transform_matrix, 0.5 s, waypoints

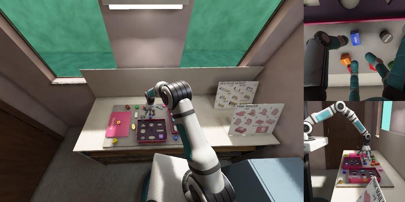R 567 325 102, 0 0 -100, 69 72 0, 47, tips 0 -32 147, 112 -36 129, 18 25 147, -18 26 147, -112 -36 130. Base. Camera 19 204 921, 64 13 -76, 20 -98 0
matrix: -0.724 0.690 -0.001 0.567 0.690 0.724 0.001 0.325 0.001 0.000 -1.000 0.102; gripper: 0.047; thumb: 0.000 -0.032 0.147; index: 0.112 -0.036 0.129; middle: 0.018 0.025 0.147; ring: -0.018 0.026 0.147; little: -0.112 -0.036 0.130
base: 0.000 0.000 0.000

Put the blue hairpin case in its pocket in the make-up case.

matrix: -0.725 0.689 -0.001 0.568 0.689 0.725 0.001 0.325 0.001 0.000 -1.000 0.042; index: 0.112 -0.037 0.129; ring: -0.018 0.025 0.147; little: -0.114 -0.037 0.128
